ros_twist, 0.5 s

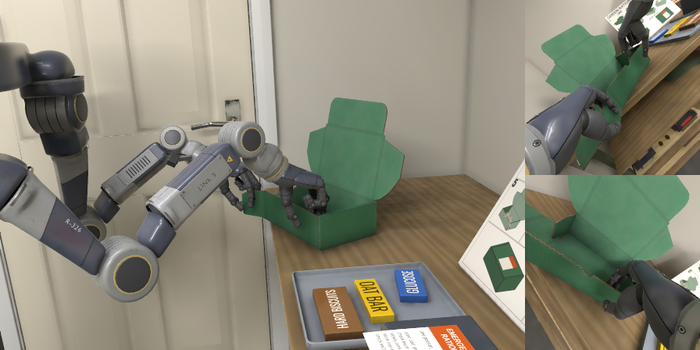R 587 102 880, 12 6 -99, 89 43 14, 26, tips 15 26 124, 23 68 125, 6 67 125, -10 40 66, -22 39 60. L 464 287 857, 33 -15 -93, -89 27 -36, 14, tips 15 -33 124, 23 -61 125, 6 -62 125, -10 -40 66, -21 -39 60. Base. Camera 472 -860 1247, 3 96 -27, 100 -5 -6

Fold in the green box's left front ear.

right_twist: {linear: {x: 0.002, y: 0.002, z: 0.000}, angular: {x: 0.00, y: 0.00, z: 0.00}}
right_gripper: {position: 0.008}
right_thumb: {thumb_x: 0.000, thumb_y: 0.014, thumb_z: 0.000}
right_index: {index_x: 0.000, index_y: -0.014, index_z: 0.000}
right_middle: {middle_x: 0.000, middle_y: -0.016, middle_z: 0.000}
right_ring: {ring_x: 0.000, ring_y: 0.000, ring_z: 0.000}
right_little: {little_x: 0.000, little_y: 0.000, little_z: 0.000}
left_twist: {linear: {x: 0.000, y: 0.000, z: 0.000}, angular: {x: 0.00, y: 0.00, z: 0.00}}
left_gripper: {position: 0.014}
left_thumb: {thumb_x: 0.000, thumb_y: 0.000, thumb_z: 0.000}
left_index: {index_x: 0.001, index_y: -0.001, index_z: 0.002}
left_middle: {middle_x: 0.000, middle_y: 0.000, middle_z: 0.000}
left_ring: {ring_x: 0.000, ring_y: 0.000, ring_z: 0.000}
left_little: {little_x: 0.000, little_y: 0.000, little_z: 0.000}
cmd_vel: {linear: {x: 0.000, y: 0.000}, angular: {z: 0.000}}
